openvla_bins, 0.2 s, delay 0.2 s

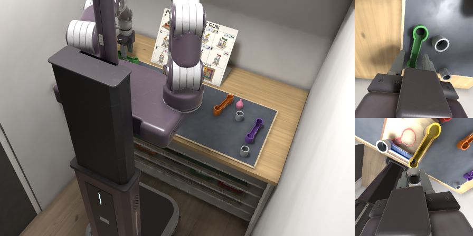R -13 -118 1379, -6 70 71, 97 -14 22, 33. L -275 -358 1782, -6 70 71, -47 61 -64, 48. Base. Camera 1111, 6 -70 -72

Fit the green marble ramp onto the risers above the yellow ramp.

126 139 139 128 128 128 62 127 137 136 128 128 128 131 128 128 128
